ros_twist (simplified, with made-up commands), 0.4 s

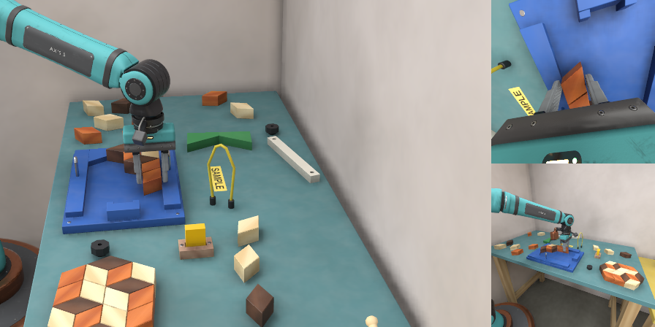R 477 -415 52, 0 -1 -100, -96 27 0, 46. Base. Camera 111 -1746 757, 37 82 -44, 91 -41 0

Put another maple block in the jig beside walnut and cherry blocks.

twist: {linear: {x: 0.022, y: -0.110, z: 0.142}, angular: {x: 0.00, y: 0.00, z: -0.24}}
gripper: {position: 0.059}
cmd_vel: {linear: {x: 0.000, y: 0.000}, angular: {z: 0.000}}
